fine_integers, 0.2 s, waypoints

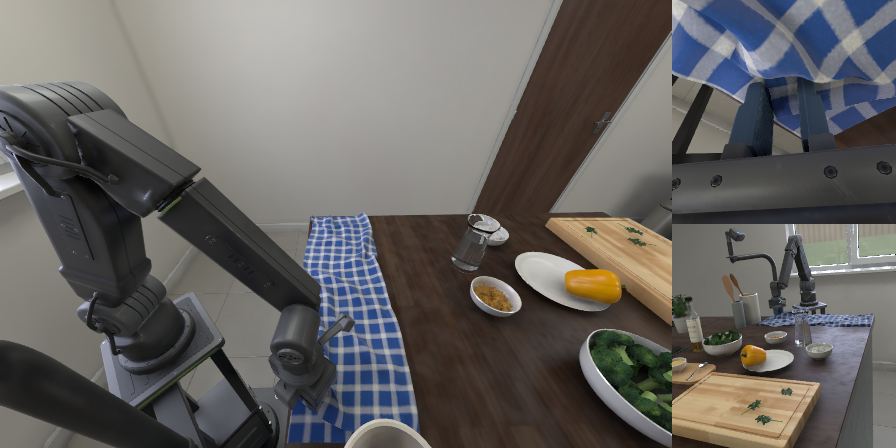R 157 -298 15, 0 0 -100, 16 -99 0, 23. Camera 83 -440 492, 59 55 -59, 69 -73 0
15735,-29834,1453,31282,2526,-10,2300

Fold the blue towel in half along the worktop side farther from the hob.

15732,-29978,1353,31263,2747,-19,1298
